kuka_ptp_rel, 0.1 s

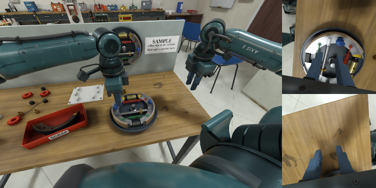R joints 122 91 -106 120 -83 104 -42, 326 -414 144, 0 0 -100, -95 31 0, 30. L joints 103 -2 -92 83 103 -89 -23, 397 -102 137, 0 0 -100, 95 -30 0, 27. Torso joints 301. Base. Head -29 43. Camera 102 -40 435, 65 -35 -68, -48 -88 0

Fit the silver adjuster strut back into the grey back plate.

R: PTP_REL {A1 -0.08, A2 0.04, A3 -0.09, A4 0.04, A5 -0.10, A6 -0.14, A7 -0.02}
L: PTP_REL {A1 0.29, A2 2.42, A3 0.50, A4 1.11, A5 0.19, A6 -0.83, A7 -1.15}
L: GRIP(29.4)
SET_torso({t1 0.9})
